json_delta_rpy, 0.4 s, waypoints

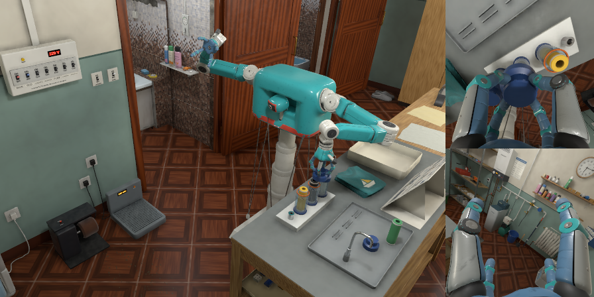R 413 -291 1446, 90 44 -7, 39 -86 -33, 126, tips 0 -73 123, 72 0 123, 0 72 123, -72 0 123. L 358 433 1051, 0 0 -100, 96 27 0, 42, tips 0 27 123, 27 0 122, 0 -28 122, -29 0 122. Base. Camera 1658 1071 1996, -61 -60 -52, -71 71 2

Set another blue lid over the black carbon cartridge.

{"right": {"position": {"x": 0.1, "y": -0.1, "z": -0.1}, "middle": {"middle_x": 0.0, "middle_y": -0.1, "middle_z": 0.0}}, "left": {"position": {"x": -7.9, "y": -26.3, "z": -15.3}, "rotation": {"roll": -0.6, "pitch": 0.2, "yaw": 1.2}, "grip": 0.21, "thumb": {"thumb_x": 0.0, "thumb_y": -19.4, "thumb_z": -8.6}, "index": {"index_x": -25.9, "index_y": 0.0, "index_z": -12.0}, "middle": {"middle_x": 0.0, "middle_y": 26.9, "middle_z": -12.0}, "ring": {"ring_x": 27.2, "ring_y": 0.0, "ring_z": -12.4}}}
